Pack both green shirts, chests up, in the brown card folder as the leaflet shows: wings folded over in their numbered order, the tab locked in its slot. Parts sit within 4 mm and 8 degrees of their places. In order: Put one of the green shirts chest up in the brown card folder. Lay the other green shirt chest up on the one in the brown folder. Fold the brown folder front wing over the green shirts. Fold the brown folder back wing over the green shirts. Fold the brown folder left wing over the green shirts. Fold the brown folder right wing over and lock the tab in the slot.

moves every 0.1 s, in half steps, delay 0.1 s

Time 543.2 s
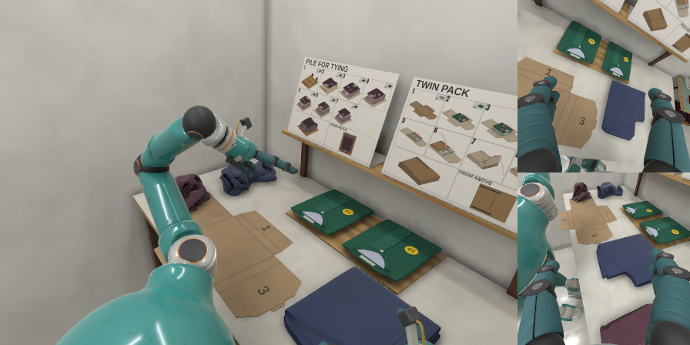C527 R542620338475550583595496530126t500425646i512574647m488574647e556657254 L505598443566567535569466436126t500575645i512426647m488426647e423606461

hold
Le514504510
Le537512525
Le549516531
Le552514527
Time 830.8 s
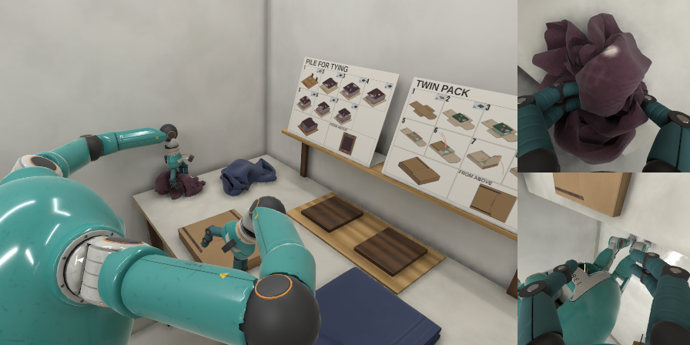C527 R473642409447578533559562448076t500453645i512546647m488546647e505583317 L413680567507600500485501401053t500537635i512467632m488467632e349617521

Lt500498500i500502499m500502499
Lt500496501i500506497m500506497
Lt500493500i500508497m500508497
hold
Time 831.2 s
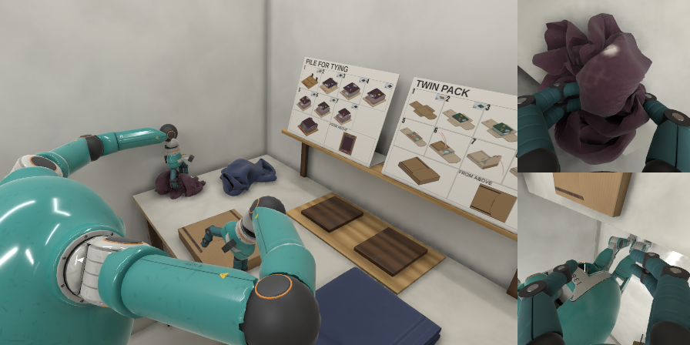C527 R473642409447578533559562448076t500453645i512546647m488546647e505583317 L413680567508600500485501401047t500534634i512470631m488470630e349617521

Lt500497497m500504500
Lt500500497i500502500
Lt500498496i500504501m500504501
Lt500498497
Lt500499498
Lm500501500
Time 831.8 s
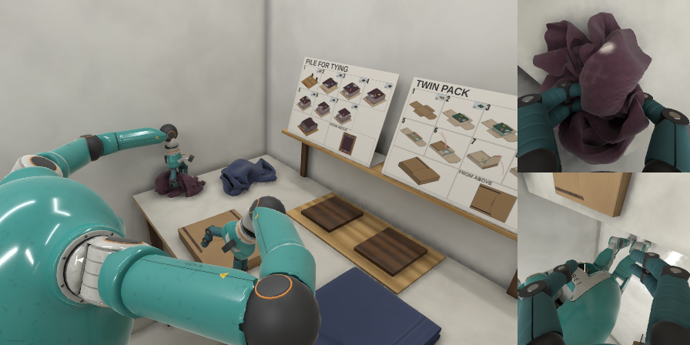C527 R473642409447578533559562448076t500453645i512546647m488546647e505583317 L413680567508600500485501401034t500528629i512477630m488477630e350617521

L502494492500502500500t500501500i500499500m500498500
L508486486500508500500t500503500i500495500m500494500
L513484477500514500500t500504500i500492500m500491500
L520486468500520500500t500504500i500492500
L521490464500524500500i500495500
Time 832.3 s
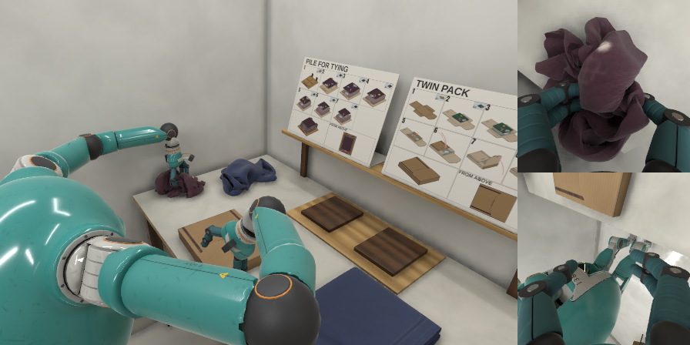C527 R473642409447578533559562448076t500453645i512546647m488546647e505583317 L415677564508600500479501402041t500531629i512473631m488473630e349616521

L521494462500526500500m500498500
L522498460500528500500
L524500459500528500500
L524502461500526500500
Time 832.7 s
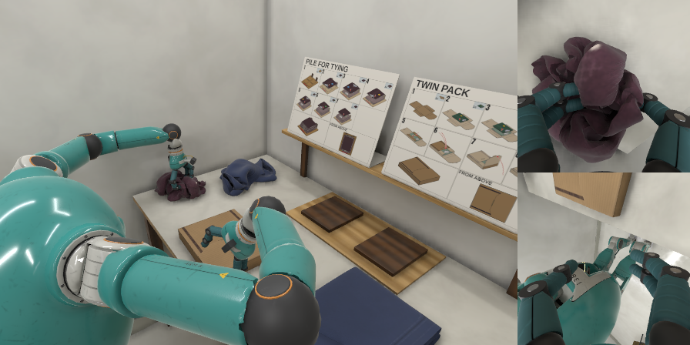C527 R473642409447578533559562448076t500453645i512546647m488546647e505583317 L419676556507600499460502408048t500534629i512468631m488468630e349615521

L521504464500526500500
L517508470499526502500
L513512475499524502500
L509512482500520500500
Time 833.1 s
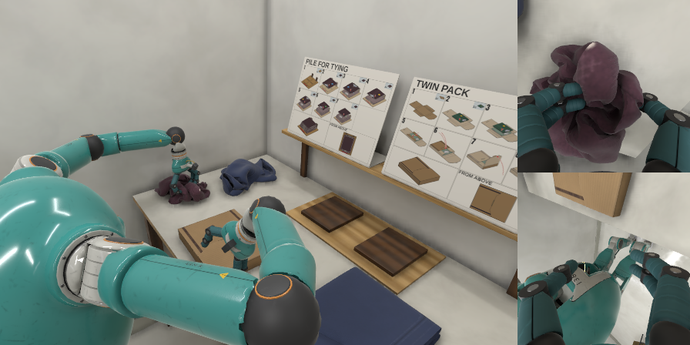C527 R473642409447578533559562448076t500453645i512546647m488546647e505583317 L424677548506600497443501418048t500534629i512468631m488468630e351616521

L507512490500514500500
L503508497498508499500
hold
L500500500
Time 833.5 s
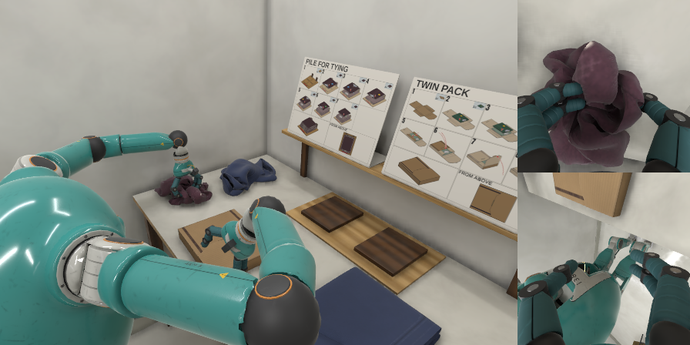C527 R473642409447578533559562448076t500453645i512546647m488546647e505583317 L426679546506600496434501425048t500534629i512468631m488468630e352618521

hold
hold
L501510498t500500501
L504520495t500497500i500503499m500503499
L508516486500502500500t500493499i500505499m500505499
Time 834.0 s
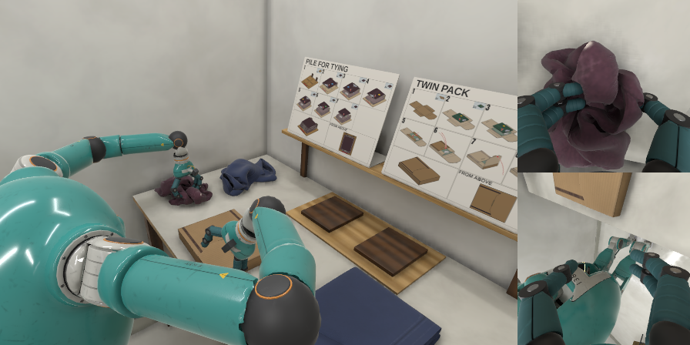C527 R473642409447578533559562448076t500453645i512546647m488546647e505583317 L426680545506600496433501425048t500534630i512468631m488468630e352618521

L513506477500504500500t500491498i500507498m500507498
L515502471500504500500i500507499m500506499
L517500470500504500500i500504500m500504500
L517500470500506500500t500499500m500502501
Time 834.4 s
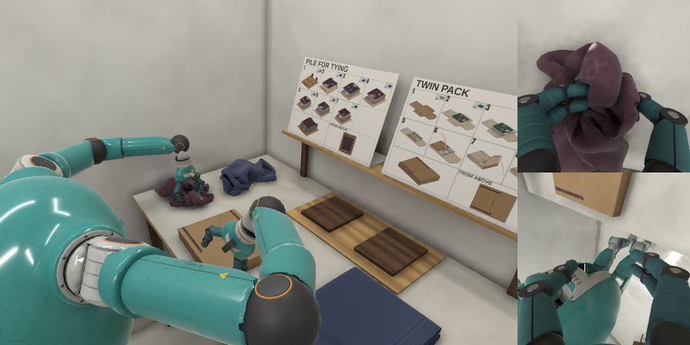C527 R473642409447578533559562448076t500453645i512546647m488546647e505583317 L429682540506600496432501427033t500525628i512475629m488474629e353619520

L516500471t500501501
L512500479500502500500
L508500486
L504500493i500500501
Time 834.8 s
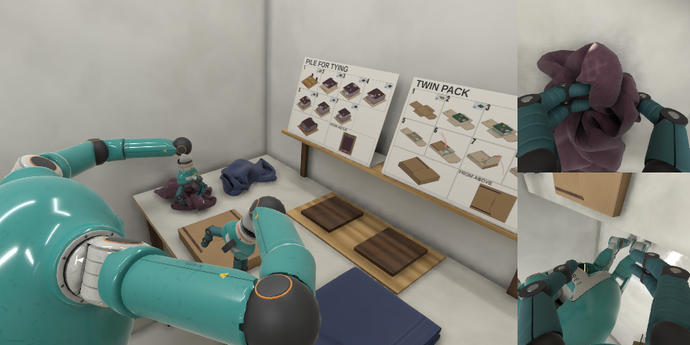C527 R473642409447578533559562448076t500453645i512546647m488546647e505583317 L432682535506600496430502429033t500526629i512476630m488475630e355620520

Lm500500501
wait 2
Lt500501502i500499502m500499502
Lt500509510i500493507m500493507
Lt500520515i500483513m500484513
Lt500522514i500481513m500481513
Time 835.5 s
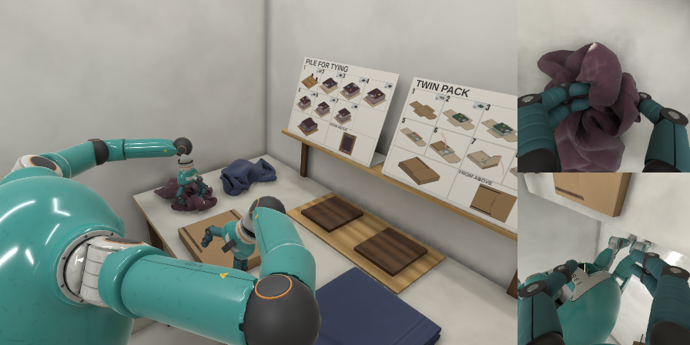C527 R473642409447578533559562448076t500453645i512546647m488546647e505583317 L432682534506600496430501429035t500527630i512475631m488475631e355620520

Lt500515507i500483509m500482509
Li500483506m500482506
Lt500510501i500489503m500488503
L500504500t500507500i500496501m500496501
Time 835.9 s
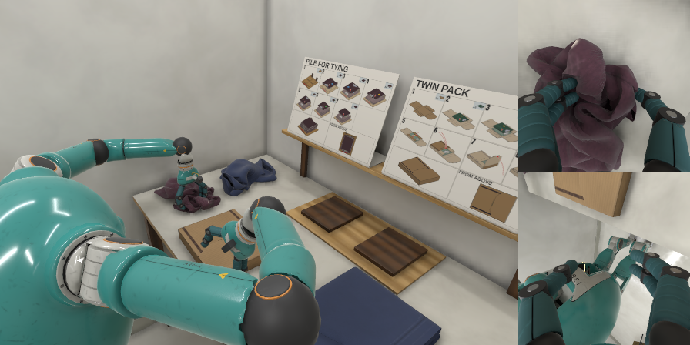C527 R472642409447578533559562448076t500453645i512546647m488546647e505583317 L432681534506600496430502429079t500549646i512453646m488453646e355620520

Lt500501499i500502499
Lt500494500m500503500
Lt500487500i500507500m500507500
Lt500496500i500501500m500501500
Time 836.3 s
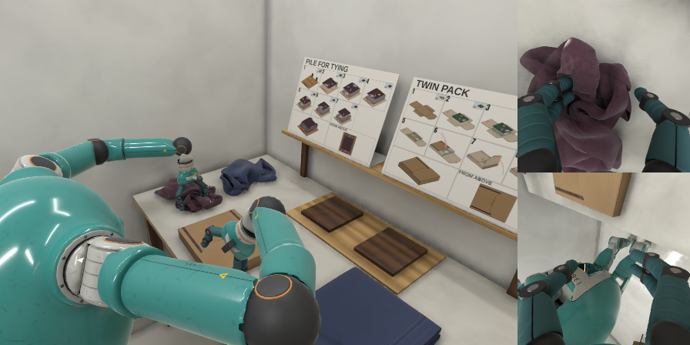C527 R473642409447578533559562448076t500453645i512546647m488546647e505583317 L432681534507600497430502429087t500553646i512449647m488449647e355620520

Lt500494500i500505501m500504500
L498502499t500505500i500499500m500498500
L498482499t500508500i500495500m500494500
L498452499i500494500m500492500
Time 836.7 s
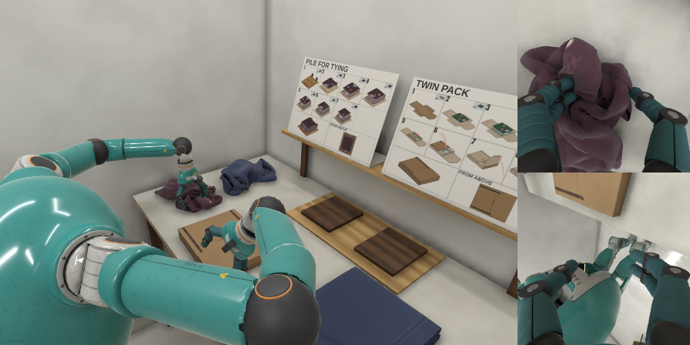C527 R473642409447578533559562448076t500453645i512546647m488546647e505583317 L432681534507600497430502429078t500546646i512451647m488451647e355620520

L500424500i500494500m500493500
L499408498499500502500i500498500m500498500
L500408492498500499500i500501500m500501500
L511416484495500496500i500501500
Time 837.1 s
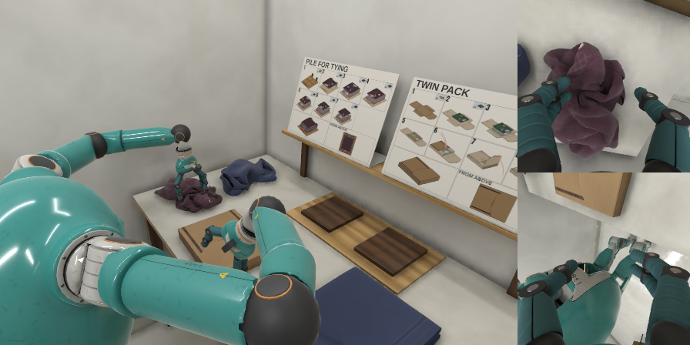C527 R473642409447578533559562448076t500453645i512546647m488546647e505583317 L432669534506600496430502429092t500554646i512445647m488444647e355613521

R500500500 L522430473490498491500i500501500
L537446459485496485500
L544464448482494482500
L549474443480494482500
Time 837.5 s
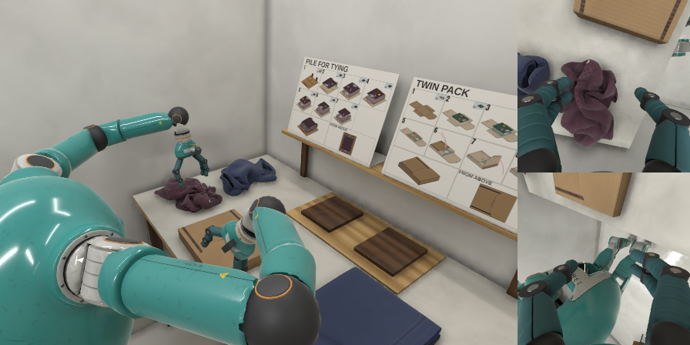C527 R473642409447578533559562448076t500453645i512546647m488546647e505583317 L437650528513599490431502427092t500554646i512446647m488445647e356608522

L540486455485496485500
L519494478
L504498495497500497500
L499500502
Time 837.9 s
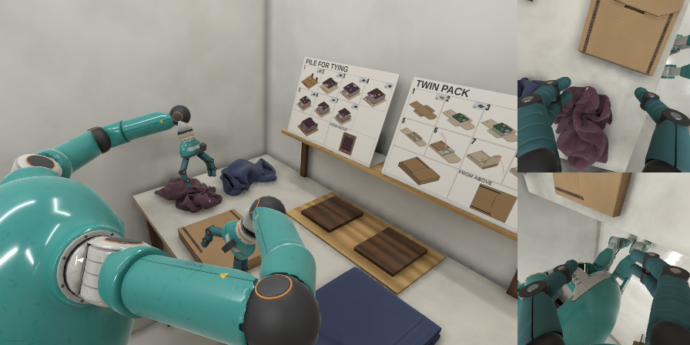C527 R473642409447578533559562448076t500453645i512546647m488546647e505583317 L445647519523595481434501425092t500554646i512446647m488445647e359610522

hold
L491502518503500503500
L474504547506500508500
L464508569509500511500
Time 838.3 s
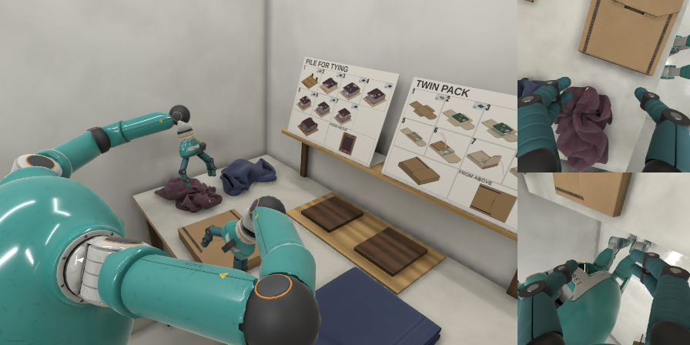C527 R473642409447578533559562448076t500453645i512546647m488546647e505583317 L445647519524595480433501425092t500554646i512446647m488445647e358610522

L463510573511500512500
L465512573511500512500
L471516573509500511500
L475524572509500511500
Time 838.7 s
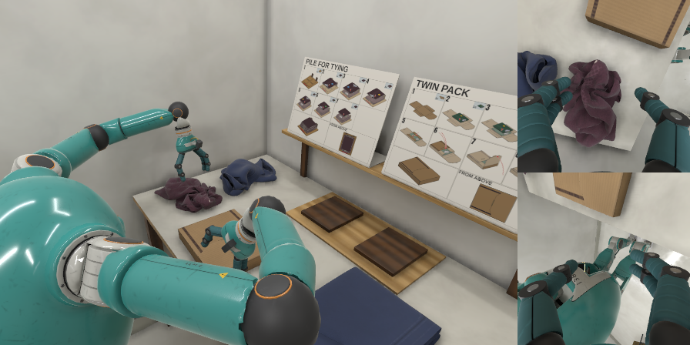C527 R473642409447578533559562448076t500453645i512546647m488546647e505583317 L436649536515598488433501425092t500554646i512446647m488445647e357607522

L478534569510500509500
L484546558510500507500
L490560543509500507500
L495574526
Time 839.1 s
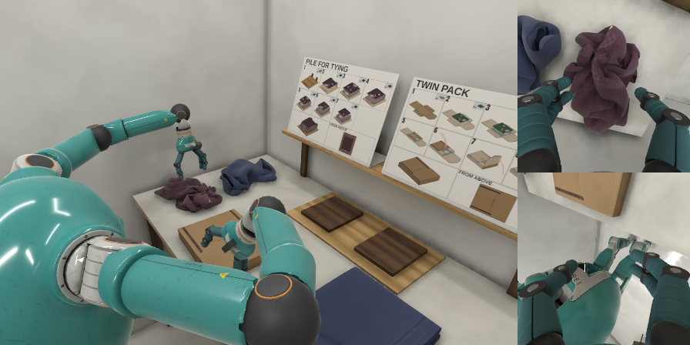C527 R473642409447578533559562448076t500453645i512546647m488546647e505583317 L431655549509599493433501426092t500554646i512446647m488445647e359608522

L499582512
L499576504
L500564500
L500552500
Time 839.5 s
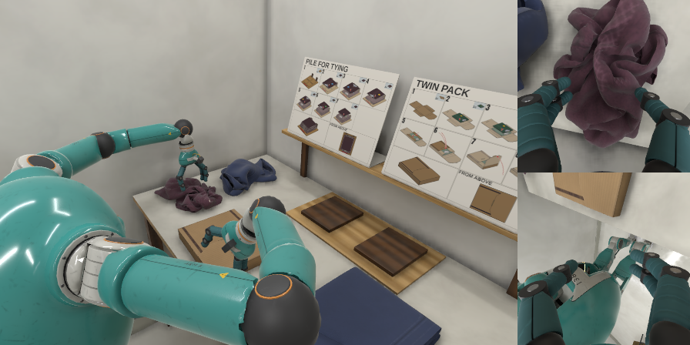C527 R473642409447578533559562448076t500453645i512546647m488546647e505583317 L430673554506600495433501426092t500554646i512446647m488445647e360615521

L501540498
L496526493
L488510482500504500500
L484500475500508500500
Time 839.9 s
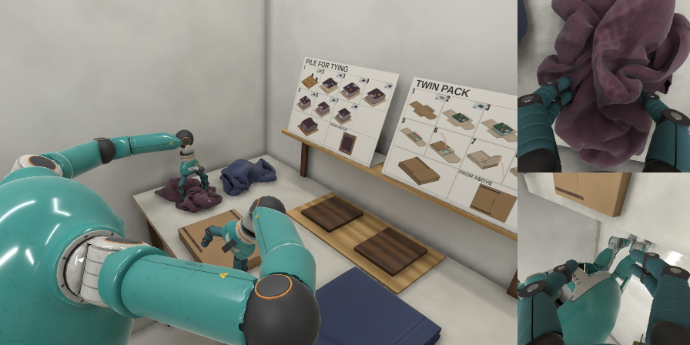C527 R473642409447578533559562448076t500453645i512546647m488546647e505583317 L430682553506600496433501426092t500554646i512446647m488445647e360619520

L485500473500510500500
L485500473500510500500
L484500475500510500500
L488494482
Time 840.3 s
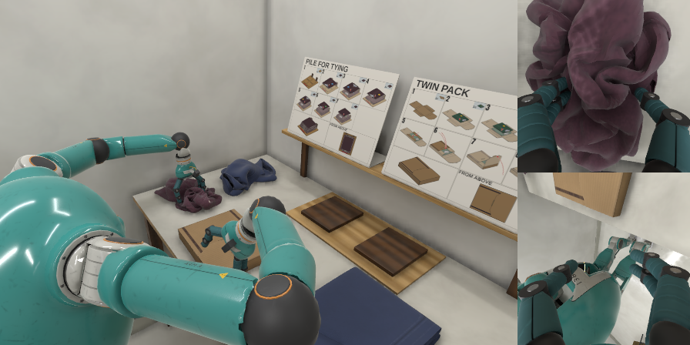C527 R473642409447578533559562448076t500453645i512546647m488546647e505583317 L427682548506600496428501431092t500554646i512446647m488445647e354619520

L497482495
L503464503
L505442504
L504424499500496500500
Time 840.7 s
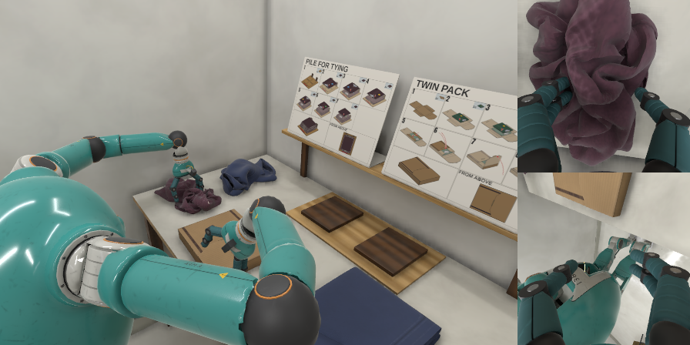C527 R473642409447578533559562448076t500453645i512546647m488546647e505583317 L425678546506600496426501432092t500554646i512446647m488445647e352617521

L504414495
L508414488498496499500
L517424476495496496500
L527438462491496493500
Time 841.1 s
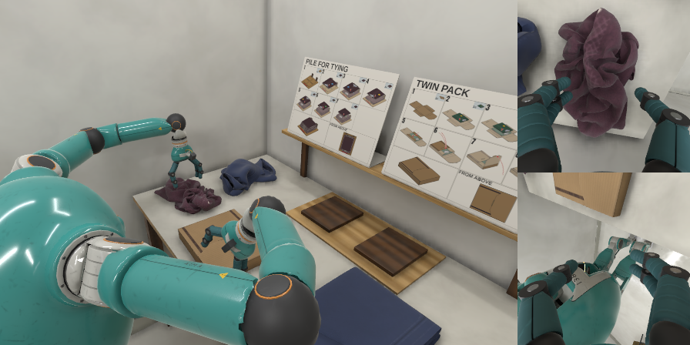C527 R473642409447578533559562448076t500453645i512546647m488546647e505583317 L427660545506600495428501430092t500554646i512446647m488445647e352610522

L536454448490496491500
L543470437487496488500
L548480435487496488500
L548488433487496488500
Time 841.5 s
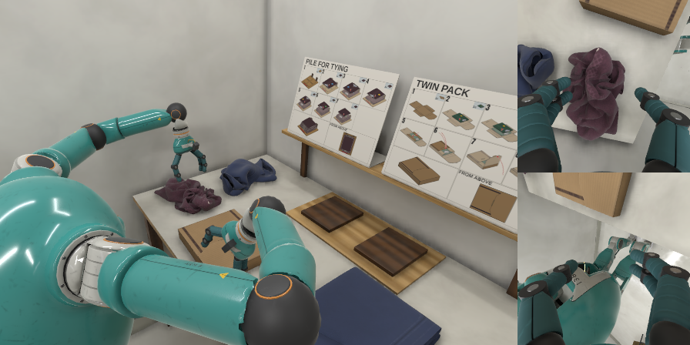C527 R473642409447578533559562448076t500453645i512546647m488546647e505583317 L433650536512599490430502428092t500554646i512446647m488445647e355607522

L549490431485494485500
L536496448489496488500
L515498475
hold
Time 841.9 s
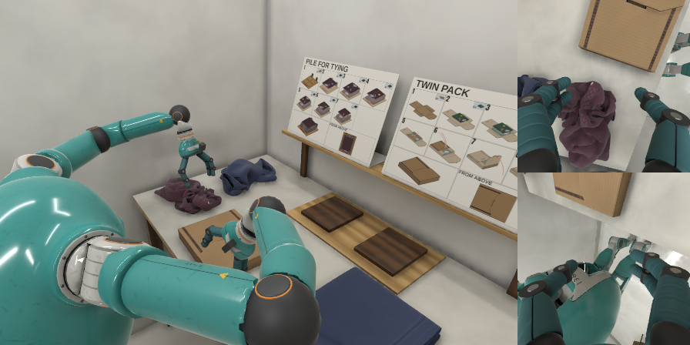C527 R473642409447578533559562448076t500453645i512546647m488546647e505583317 L445647520523595481433501425092t500554646i512446647m488445647e358610522

hold
hold
hold
hold
L501502502
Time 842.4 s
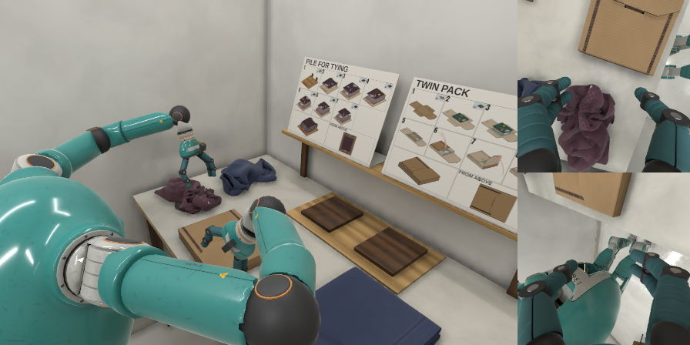C527 R473642409447578533559562448076t500453645i512546647m488546647e505583317 L445647519524595480433501425092t500554646i512446647m488445647e358610522

hold
hold
hold
hold
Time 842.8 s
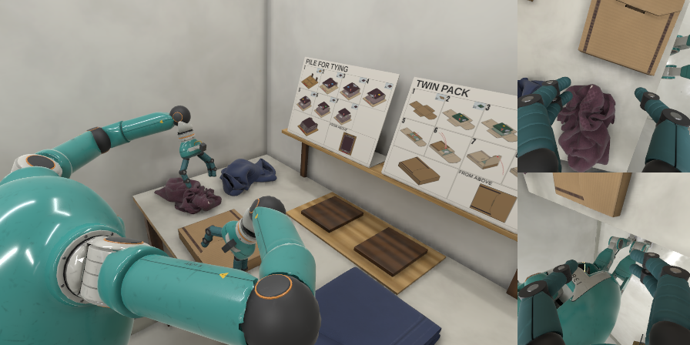C527 R473642409447578533559562448076t500453645i512546647m488546647e505583317 L445647520524595480433501425092t500554646i512446647m488445647e359610522

hold
hold
hold
hold
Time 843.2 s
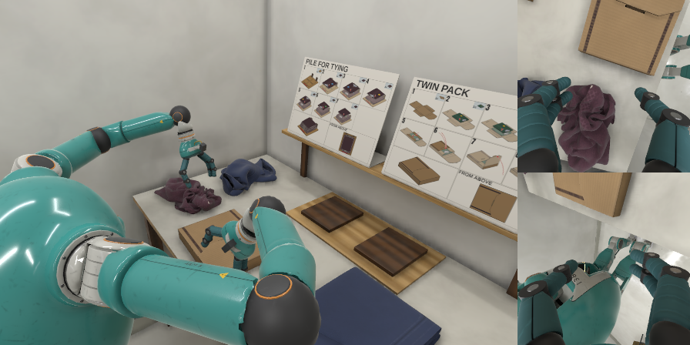C527 R473642409447578533559562448076t500453645i512546647m488546647e505583317 L445647520524595480433501425092t500554646i512446647m488445647e359610522

hold
hold
hold
hold
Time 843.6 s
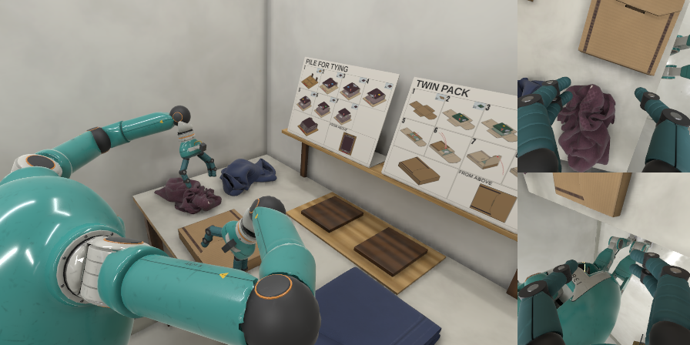C527 R473642409447578533559562448076t500453645i512546647m488546647e505583317 L445647520524595480433501425092t500554646i512446647m488445647e359610522

done
